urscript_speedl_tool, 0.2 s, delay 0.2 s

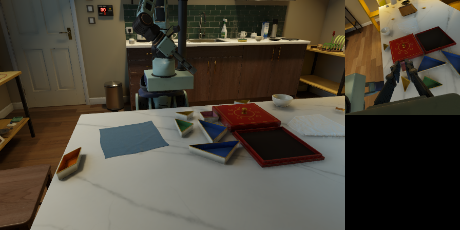R 85 220 1028, 74 67 9, 12 1 -99, 17. Base. Camera 477, 0 40 92, 100 0 0

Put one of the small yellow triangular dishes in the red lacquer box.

speedl(in_tool([0.168, -0.002, 0.179, 0.36, -0.14, -0.29]), a=5)
rq_move(223)
set_base([0.000, 0.000, 0.00])
